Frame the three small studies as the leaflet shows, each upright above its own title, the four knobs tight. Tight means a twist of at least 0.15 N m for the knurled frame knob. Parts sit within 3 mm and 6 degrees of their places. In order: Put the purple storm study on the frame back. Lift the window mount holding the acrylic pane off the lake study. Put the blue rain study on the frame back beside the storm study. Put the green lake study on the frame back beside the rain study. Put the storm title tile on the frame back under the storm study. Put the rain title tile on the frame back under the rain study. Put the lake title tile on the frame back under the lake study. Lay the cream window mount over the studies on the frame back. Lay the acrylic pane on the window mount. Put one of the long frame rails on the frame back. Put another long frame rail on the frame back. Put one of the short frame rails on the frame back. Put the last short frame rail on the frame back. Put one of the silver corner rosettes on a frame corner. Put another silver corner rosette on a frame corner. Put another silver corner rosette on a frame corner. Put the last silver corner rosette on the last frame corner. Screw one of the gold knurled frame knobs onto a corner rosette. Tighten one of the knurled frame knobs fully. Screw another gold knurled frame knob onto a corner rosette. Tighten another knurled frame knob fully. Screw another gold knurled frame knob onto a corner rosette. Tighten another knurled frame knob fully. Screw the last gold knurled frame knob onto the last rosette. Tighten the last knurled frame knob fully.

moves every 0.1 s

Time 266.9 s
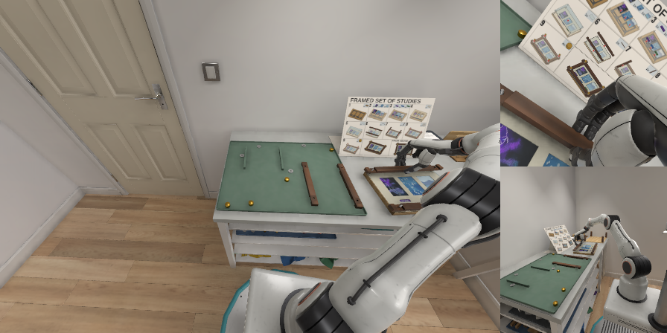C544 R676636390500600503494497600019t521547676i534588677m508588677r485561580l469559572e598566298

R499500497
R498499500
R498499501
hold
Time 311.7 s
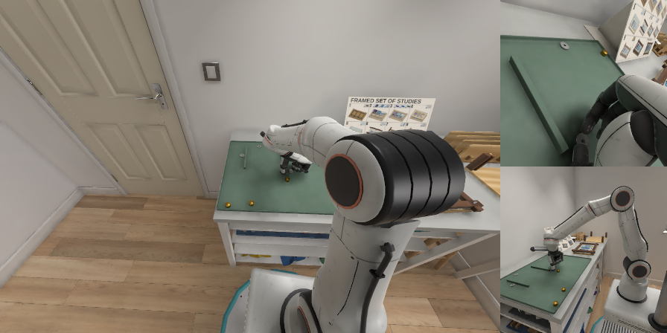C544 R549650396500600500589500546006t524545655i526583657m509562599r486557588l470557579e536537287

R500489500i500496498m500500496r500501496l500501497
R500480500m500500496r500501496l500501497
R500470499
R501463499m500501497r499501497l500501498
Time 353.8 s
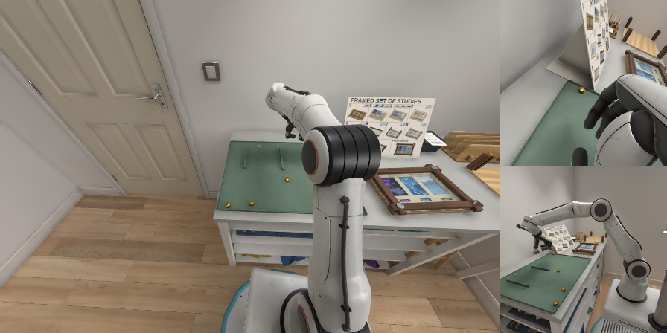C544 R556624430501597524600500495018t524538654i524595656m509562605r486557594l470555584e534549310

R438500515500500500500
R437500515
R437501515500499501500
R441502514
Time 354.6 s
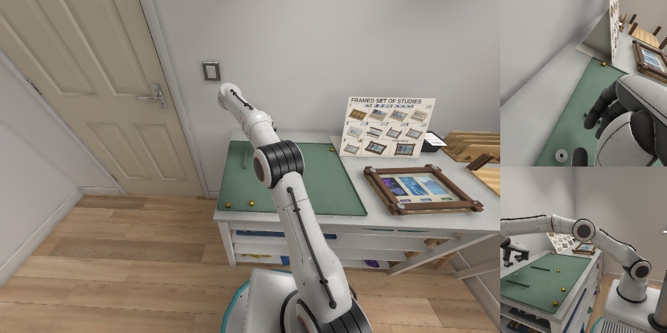C544 R512630441502597524600499495018t524538654i524595656m509562605r486557594l470555584e514570326

R498518501
R500512499
R501505499
R501501499
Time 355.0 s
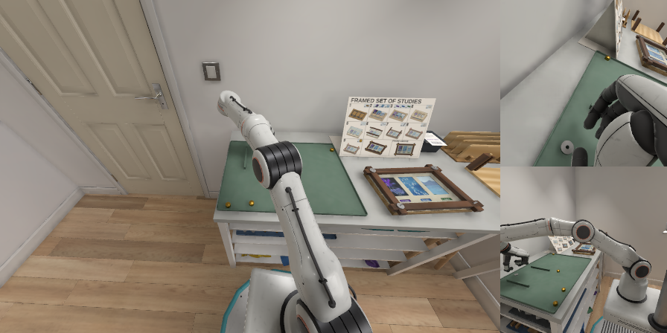C544 R511636442501597524600500496018t524538654i524595656m509562605r486557594l470555584e514571327

hold
hold
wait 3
R502499499
R503499499
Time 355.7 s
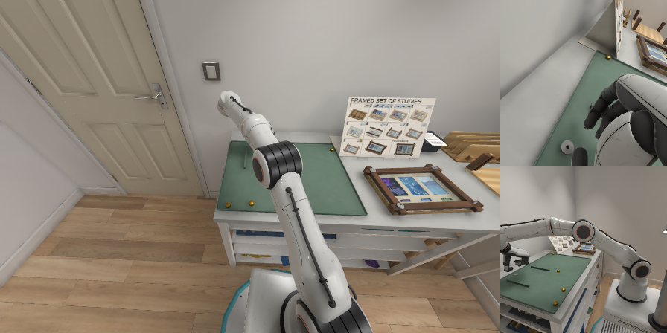C544 R511637442501597524600500496018t524538654i524595656m509562605r486557594l470555584e514571327

hold
hold
hold
R500492499
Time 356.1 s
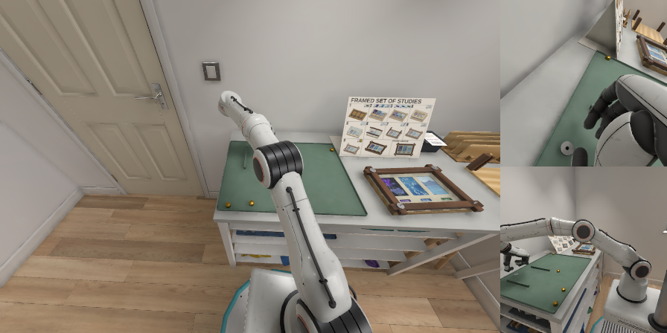C544 R511636442501597524600500496018t524538654i524595656m509562605r486557594l470555584e514571326

R500485499
R501476498
R501473499
R501478499
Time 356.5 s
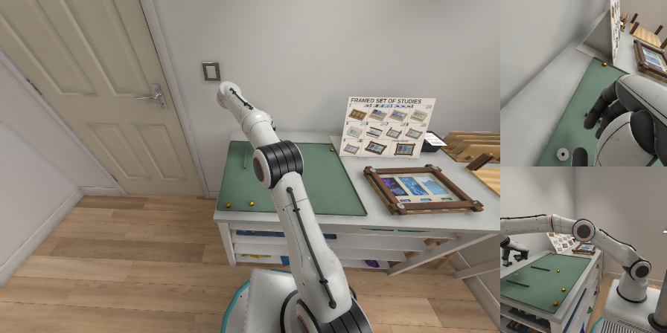C544 R511628442501597524600500496018t524538654i524595656m509562605r486557594l470555584e514570326

R501488499
hold
hold
hold
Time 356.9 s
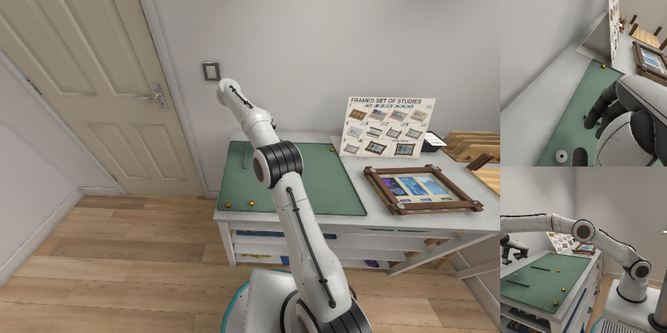C544 R511625442501597524600500496018t524538654i524595656m509562605r486557594l470555584e514571326

hold
B500501500
B497509500
B494522500
B492531500
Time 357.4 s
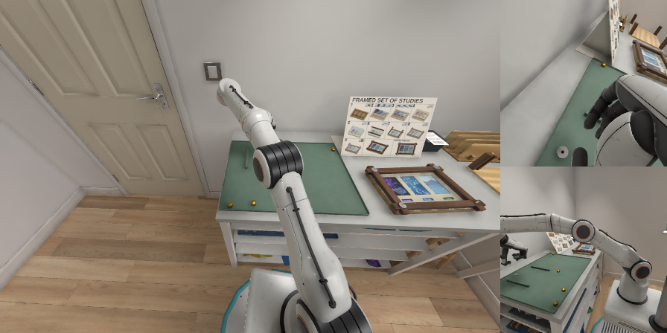C544 R511625442500597524600501496018t524538654i524595656m509562605r486557594l470555584e513571326

B492529500
B495516499
hold
hold
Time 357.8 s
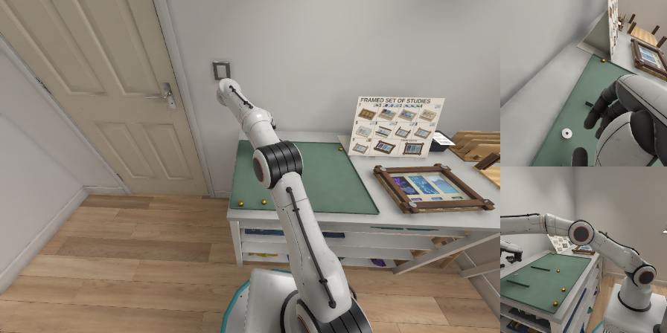C544 R512625442501597524600500496018t524538654i524595656m509562605r486557594l470555584e515570327

hold
hold
hold
hold
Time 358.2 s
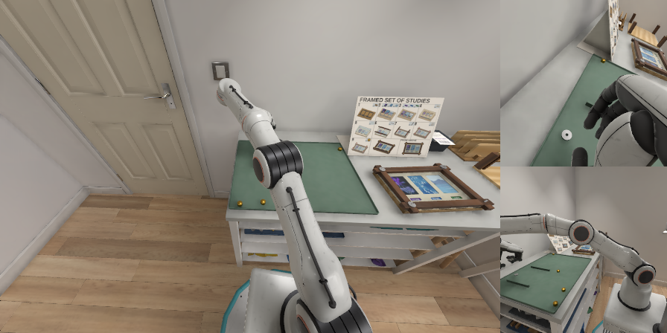C544 R511625442501597524600500496018t524538654i524595656m509562605r486557594l470555584e514571326

R509499500496495500500
R519499501491490500500
R529502503486485499500
R531507506484483499500
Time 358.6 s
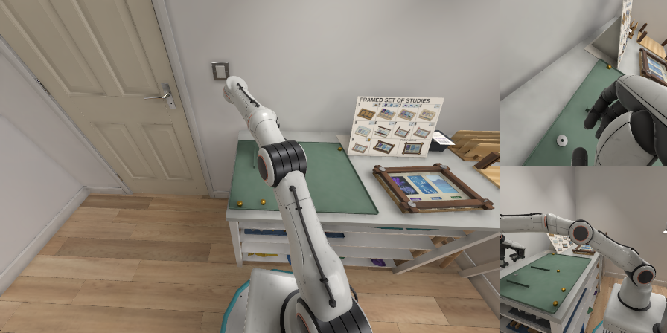C544 R516625442499599515600500506018t524538654i524595656m509562605r486557594l470555584e517571328

R523517509488487499500
R511523511494494499500
R502521509
R501515506
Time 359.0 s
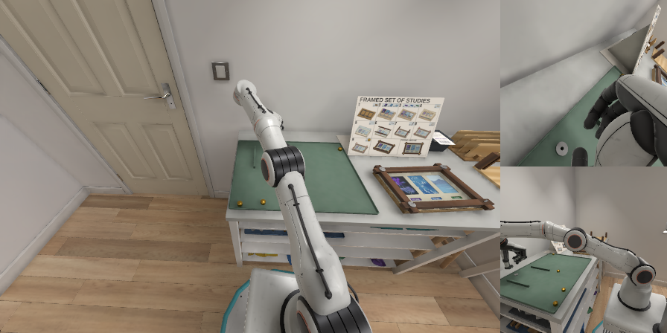C544 R524634445500600499598500521018t524538654i524595656m509562605r486557594l470555584e519581334

R500506502
hold
hold
R501498499
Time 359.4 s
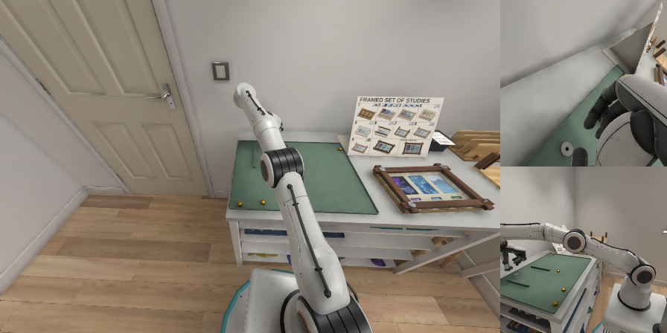C544 R524636446500600500598500521018t524538654i524595656m509562605r486557594l470555584e519582335

R501500499
R501505499500499500500
R501511499
R501518499
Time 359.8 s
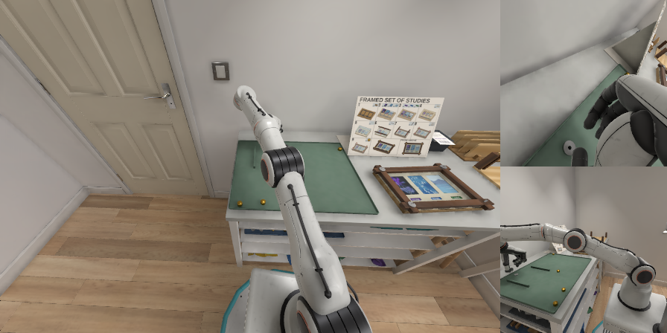C544 R524640446500600499598500522018t524538654i524595656m509562605r486557594l470555584e519581335

R501524499
R501523499
R501517499
R500510499
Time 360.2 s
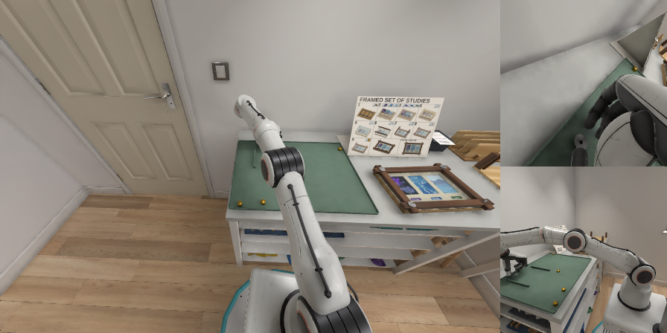C544 R524649446500600499598500522018t524538654i524595656m509562605r486557594l470555584e519581335

R500506499
R501502499
hold
Ri500500501
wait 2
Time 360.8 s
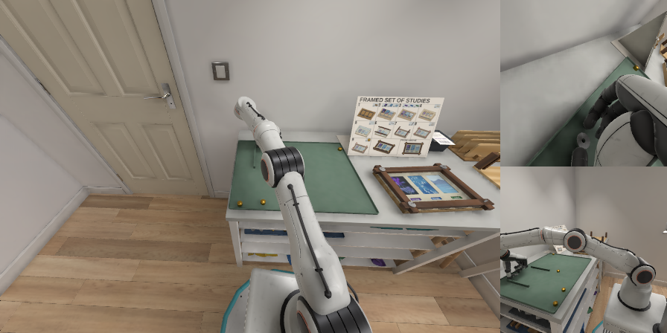C544 R524650447500600500598500522018t524539654i524594656m509562605r486557594l470555584e519581335

R501501499
hold
R500502499
hold
Ri500501501
hold
R501501499
R501500499i499501501
R501499499t500503501i500498501
Rt500505500i500496500
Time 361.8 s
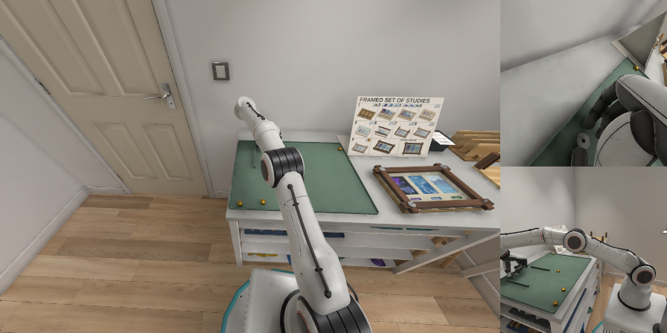C544 R524650447500600500598500522016t524540655i524594657m509562605r486557594l470555584e519581335

Ri500495500
Rt500503500i501495500
Ri500495500
Rt500502500i500495500
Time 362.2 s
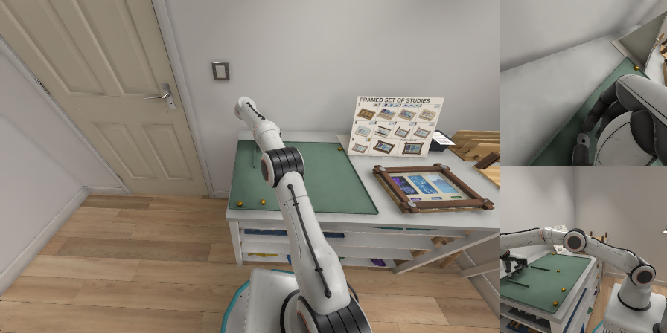C544 R524650447500600500598500522009t524544655i525588656m509562605r486557594l470555584e519581335

Rt500502500i500495500
Rt500503500i501495500
Rt500504500i501495500
Rt500500499i500499499r500500499
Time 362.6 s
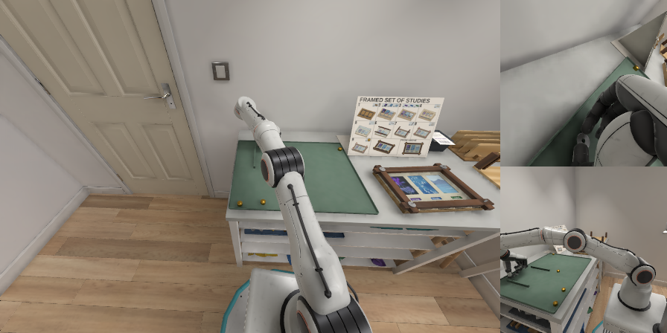C544 R524650447500600500598500522006t524546655i526584657m509562605r486557594l470555584e519581335

Rt501503498i500498498m500500497r500500497l500501498
Rm500499495r500500496l501500496
Rt501504499i501496499r500500496l501501496
R500496499m500500495r500500496l501501496
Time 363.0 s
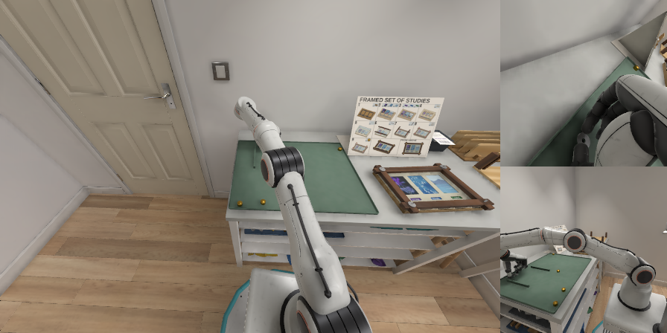C544 R524650447500600500598500522005t524545655i526584656m509561601r486557590l470556580e519581335

R500493499m500500495r500500496l501501496
R501483499i500497499r500501496l500501497
R501472499m500500496r500501496l500501497
R501462499
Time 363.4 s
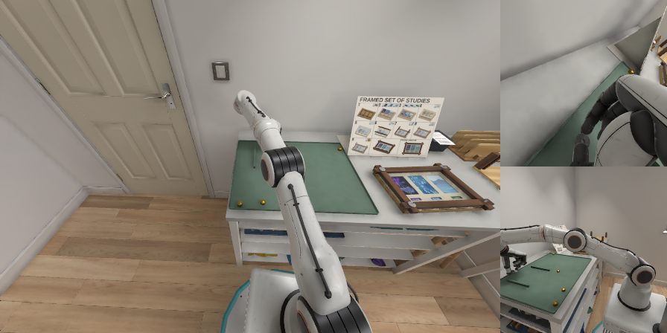C544 R524642446500600500598500522005t525545655i525584657m509561595r486558584l470558576e519581334

R501459499m500501497r499501497l500501498
R501466499
R501478498m500502498r500502498
R501490498500500500500
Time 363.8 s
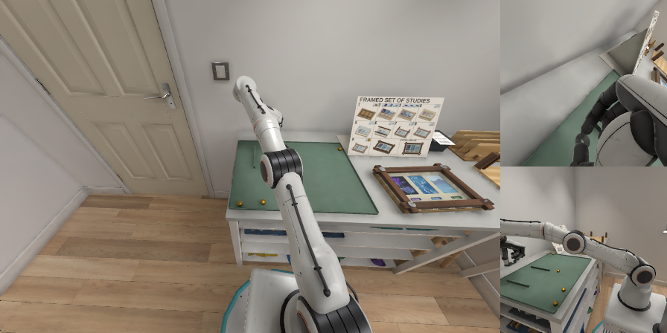C544 R524629447500600500598500522006t525545655i525584657m509563592r486559582l469558574e519583336

hold
R501499499
hold
hold
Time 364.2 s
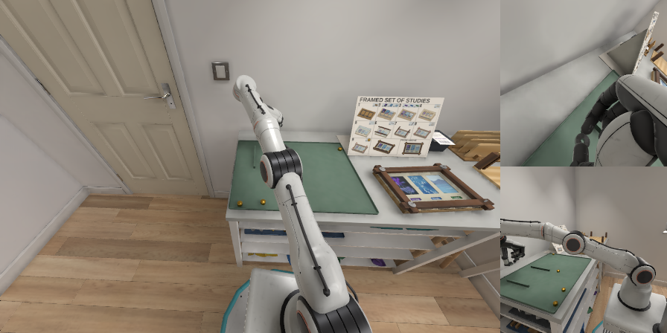C544 R524629447500600500598500522007t525545655i525584657m509563592r486560582l469558574e519584336

R502496494
R503493489
R510490481
R518491476
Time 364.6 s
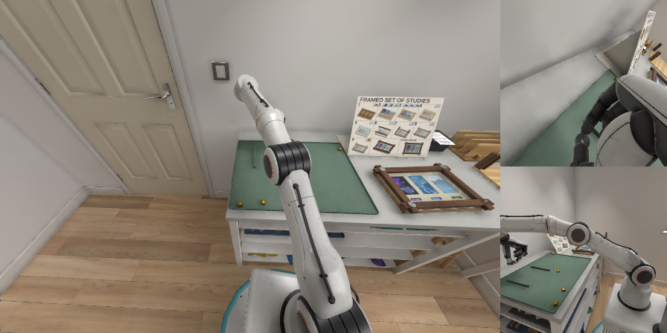C544 R527627441500600500598500522007t525545655i525584657m509563592r486560582l469558574e521574331

R532491472500501501500
R543494471500502500500
R552496471500502500500
R555498472499502500500
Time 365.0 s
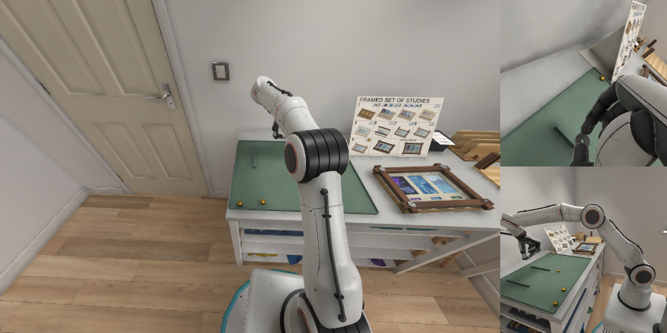C544 R545625429499600501598500520007t525545655i525584657m509563592r486560582l469558574e529555317

R557498472499503500500
R557499472
R558498472500502499500
R557499473500503499500
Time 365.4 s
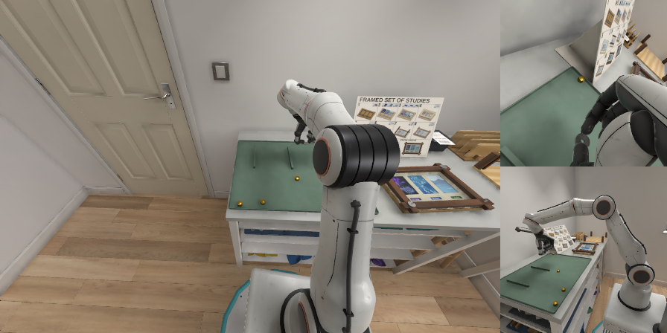C544 R570625417499600501599501517007t525545655i525584657m509563592r486560582l469558574e539546306

R557499473499503499500
R557499472499503499500
R558498472
R557498473500502499500
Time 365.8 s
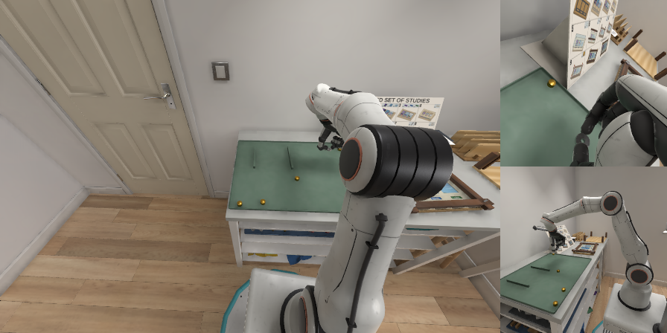C544 R595625406499600500599501514007t525545655i525584657m509563592r486560582l469558574e546541298

R557499473500503499500
R557499473500503499500
R557499472500502499500
R557498472500502499500
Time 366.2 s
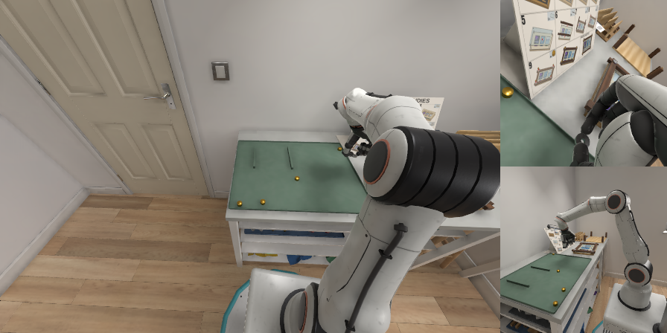C544 R619625394499600500599501511007t525545655i525584657m509563592r486560582l469558574e552539292

R557499472500502499500
R557500473500503499500
R557499473500503499500
R556499473
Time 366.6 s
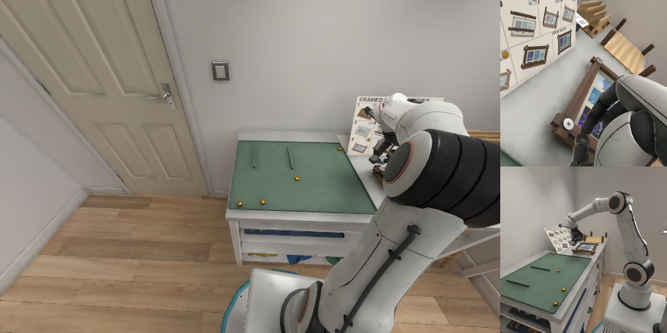C544 R643625383498600500600502507007t525545655i525584657m509563592r486560582l469558574e558540290

R557499472500502499500
R557499472500503498500
R556499473500503498500
R557499473500502499500
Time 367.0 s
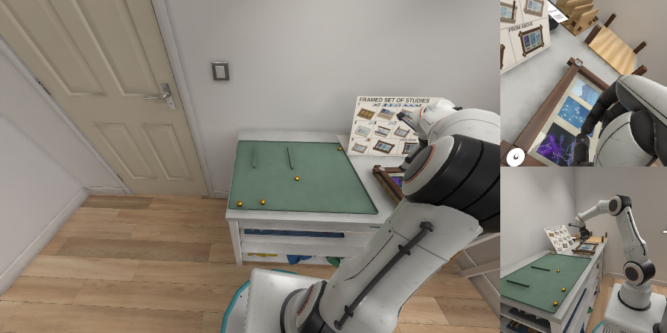C544 R668625371499600500600501504007t525545655i525584657m509563592r486560582l469558574e567542289

R557499474500502499500
R557499474500503498500
R556499473
R556499473500502499500
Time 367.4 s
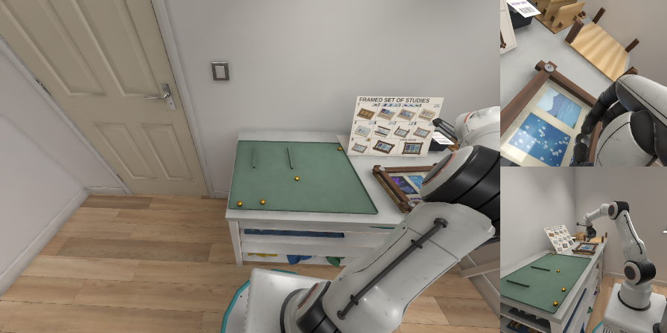C544 R692625359499600499600501501007t525545655i525584657m509563592r486560582l469558574e578548290

R557499473500503499500
R556500474
R555501474501502498500
R552502475501502498500
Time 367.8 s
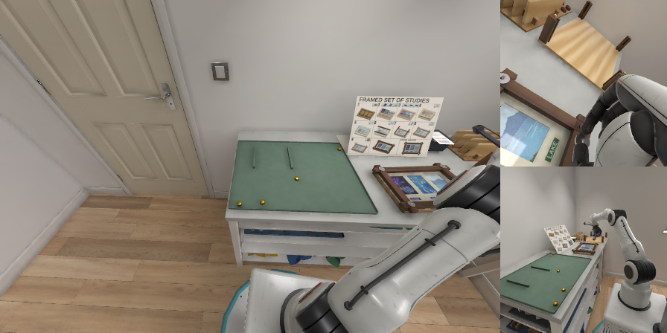C544 R714626349498600500600502498007t525545655i525584657m509563592r486560582l469558574e593558291

R541505480500502498500
R529508487
R516508494500501498500
R507507497
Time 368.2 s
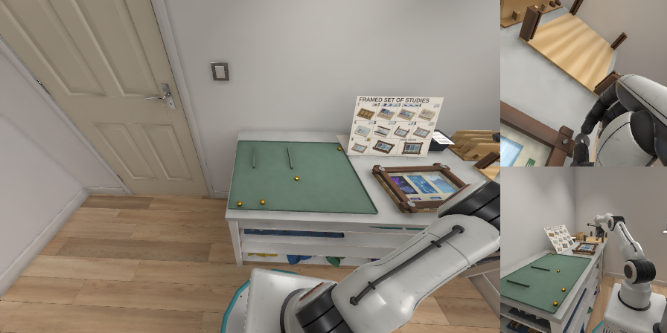C544 R727629342499600499600501496007t525545655i525584657m509563592r486560582l469558574e603568292

R501503500
hold
hold
hold
hold
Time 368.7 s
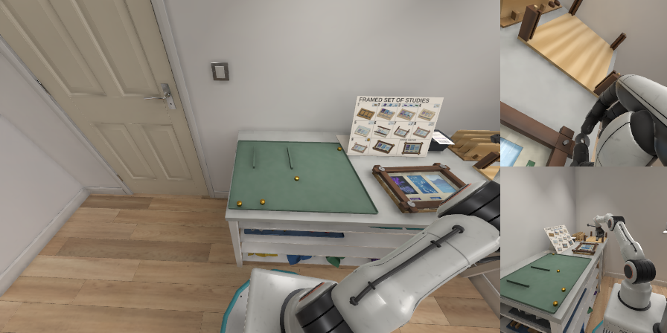C544 R728630342500600499600500496007t525545655i525584657m509563592r486560582l469558574e603568292

hold
hold
R497498500
hold
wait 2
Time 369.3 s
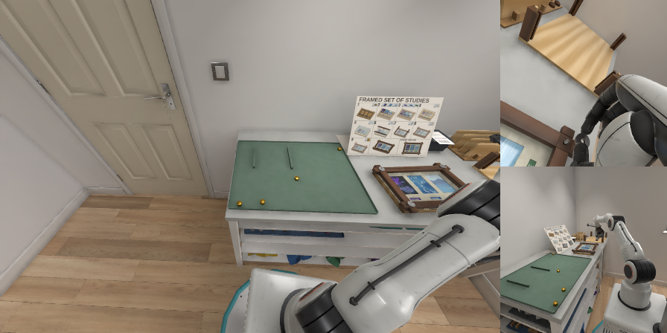C544 R727630343500600499600500496007t525545655i525584657m509563592r486560582l469558574e603568292

R500503501
R501507504
R501512507
R501513507501500500500
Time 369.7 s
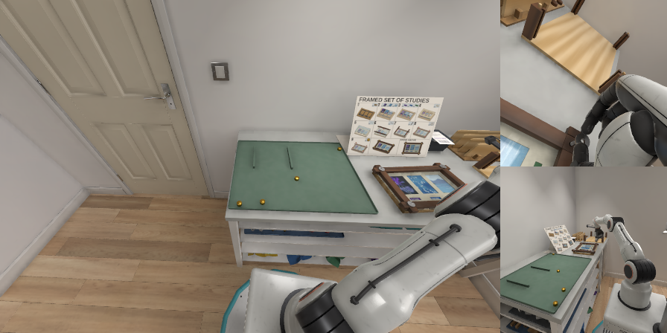C544 R728633345500600500600500496007t525545655i525584657m509563592r486560582l469558574e604570293

R500511505
R500507502
R500503501
R501501500
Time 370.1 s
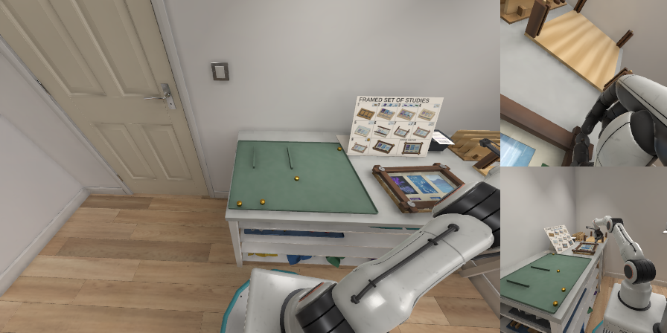C544 R729637346500600500600500496007t525545655i525584657m509563592r486560582l469558574e605571294

R499500499
R496501498
R498501498
R501501499
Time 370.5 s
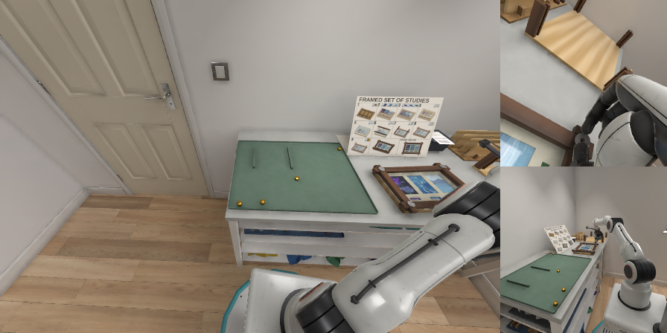C544 R729638346500600500600500496006t525546655i525584657m509563592r486560582l469558574e604571293

R500502499
R498501500
R498503500
R499504500
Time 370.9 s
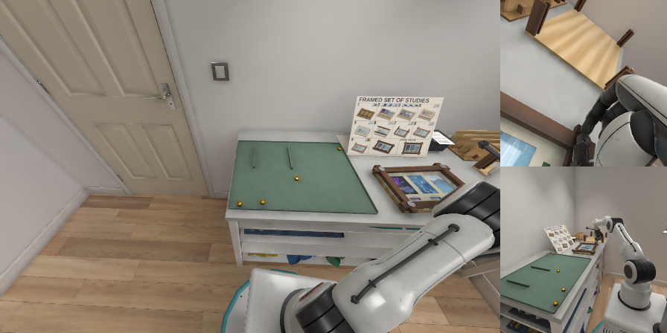C544 R729639346500600500600500496007t525546655i525584657m509563592r486560582l469558574e604571294

R499504500
Rt500503499
Rt500501500i500499500
Rt500499500i500501500
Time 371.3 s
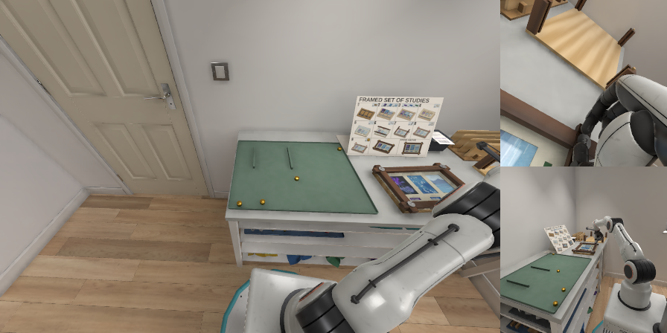C544 R729640346500600500600500496007t525545655i525584657m509563592r486560582l469558574e605571294

R499500499t500498500i500502500
Rt500497500i500503500
Rt500497500i499503500
Rt500495500i499508500m500499502r500499502l500499502
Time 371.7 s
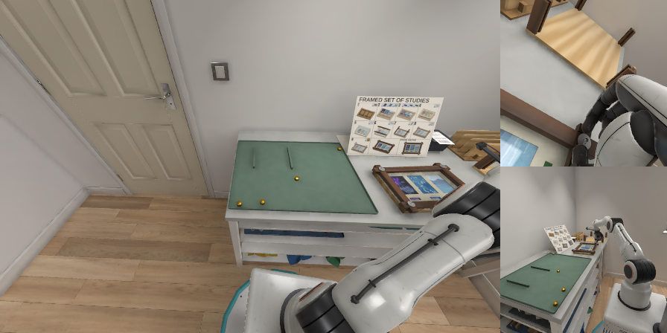C544 R729640346500600500600500496011t524542655i525587656m509563592r486560582l469558574e605571294

Rt499493500i498512500m500499507r500500505l500500504
Rt499496500i498512500m500500509r500499505l500499505
Rt500498500i499509500m500500509r499500505l500500504
Rm500499506
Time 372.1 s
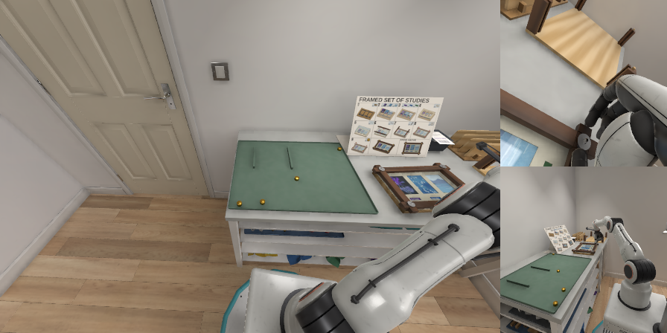C544 R729640346500600500600500496022t524537655i524599656m509563601r486559588l469557579e605571294

Ri500502500m500499504r500500503l500500502
Ri500497501r500500503l500500502
Ri501495501r500500503
Ri501495500r500499502l501499502
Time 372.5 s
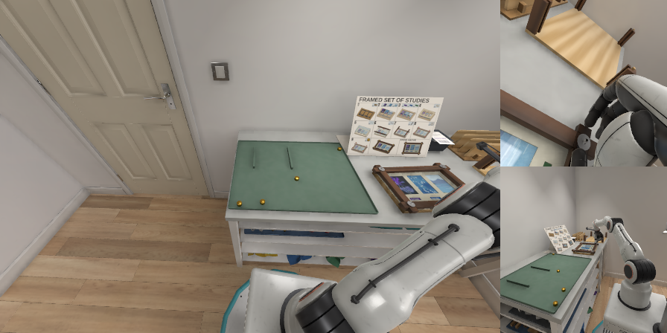C544 R729640346500600500600500496022t524537655i524599657m509562605r486559592l469557582e605571294

Ri501496499r500499502
Ri500496499
R498498500r500499501l501499501
R499491500
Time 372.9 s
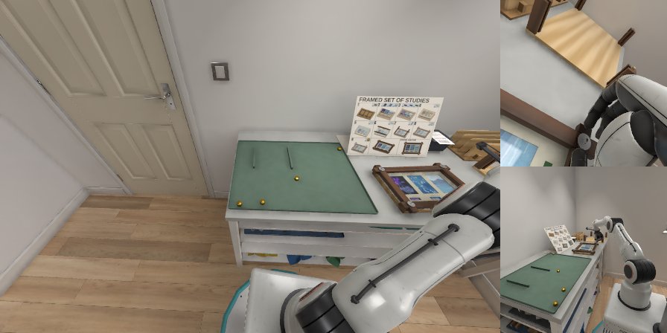C544 R728640346500600500600500496020t524537655i524595656m509562605r486557594l470556584e604571294

R499483499
R499474499i500501500
R499469499
R499472499
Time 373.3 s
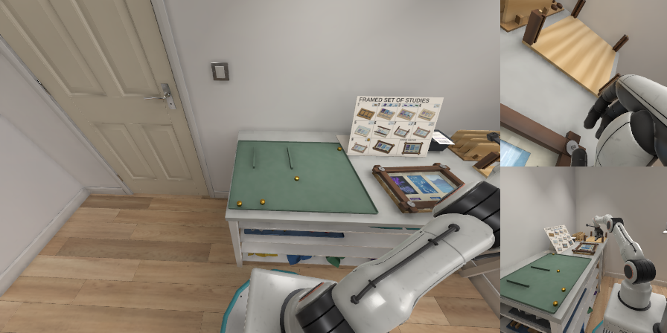C544 R729629346500600501600500496020t524537655i524596656m509562605r486557594l470556584e604571293

R499480499
R499489500
hold
hold
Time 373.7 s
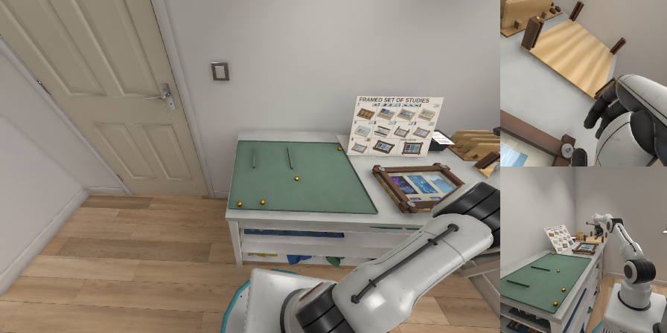C544 R729625346500600500600500496020t524537655i524596656m509562605r486557594l470556584e605572294

hold
Ri500500501
Rt500497505i499506508m499500506
Rt500483517i501522519m498507532
Rt500463521i504539520m498540562
Rt501458514i506540510m500575561
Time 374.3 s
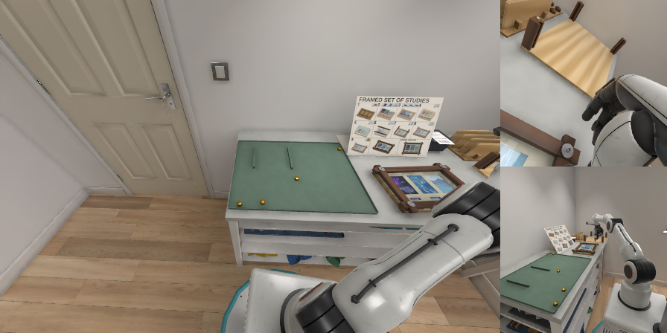C544 R729625346500600500600500496076t524509676i526630679m507584658r486557594l470556584e605572294

Rt498467503i507522502m502570535
Rt497484498i506508499m502546508
Rt497493498i504505499m501520500
hold
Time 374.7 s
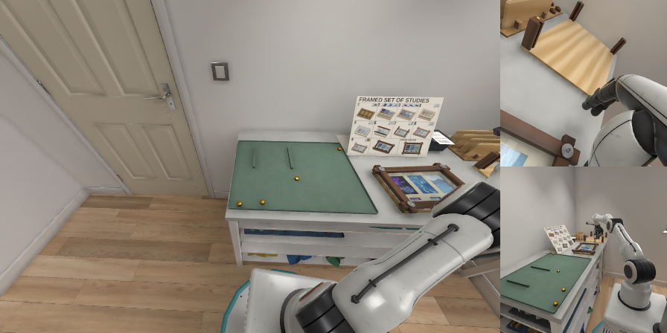C544 R729625346500600500600500496136t522485675i533648677m509648678r486557594l470556584e605572294

hold
hold
R491498499t500511502i500492501m500494500
R482498499t500517502i500488501m500488500
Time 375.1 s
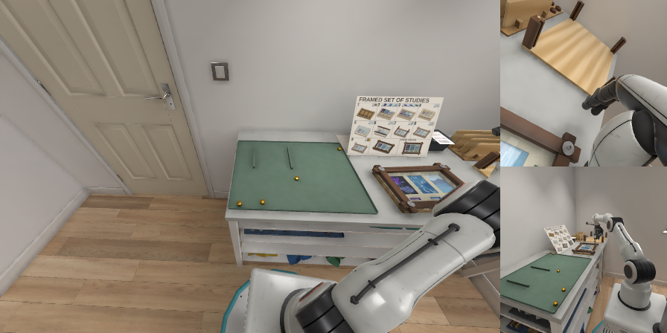C544 R726626346500600500600500496132t521491676i533643678m509645678r486557594l470556584e603570293

R468497500t500515501i500488500m500488500
R456498500t500510500i501489500m500488500
R445497501t500510499i501488500m500488500
R438497500t500512500i500488500m500488500
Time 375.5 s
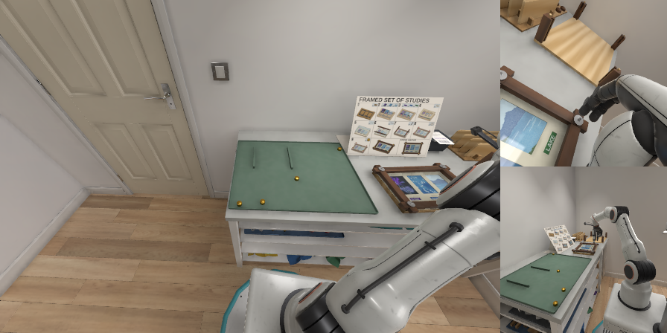C544 R707625347501600501600499496099t521507677i534627678m509629678r486557594l470556584e589553289

R434498500t500512500i500489500m500488500
R434499500t500511500i500488500m500488500
R435499501t500509500i500488500m500488500
R435499501t500509500i500488500m500488500
